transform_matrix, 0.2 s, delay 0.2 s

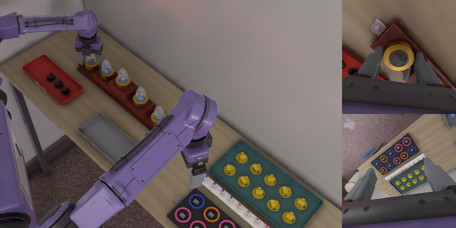R 520 -212 415, 0 0 -100, 0 100 0, 94. L 436 534 53, 0 0 -100, 88 -48 0, 62. Base. Camera 260 -685 1323, 24 55 -80, 94 -35 5
right matrix: -1.000 0.001 0.001 0.520 0.001 1.000 0.000 -0.212 -0.001 0.000 -1.000 0.415; gripper: 0.094
left matrix: 0.482 0.876 0.003 0.436 0.876 -0.482 0.001 0.534 0.003 0.002 -1.000 0.053; gripper: 0.062
base: 0.000 0.000 0.000

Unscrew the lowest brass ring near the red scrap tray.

right matrix: -1.000 0.002 0.002 0.520 0.002 1.000 -0.001 -0.212 -0.002 -0.001 -1.000 0.415
left matrix: 0.960 0.281 0.002 0.436 0.281 -0.960 -0.001 0.534 0.002 0.001 -1.000 0.052
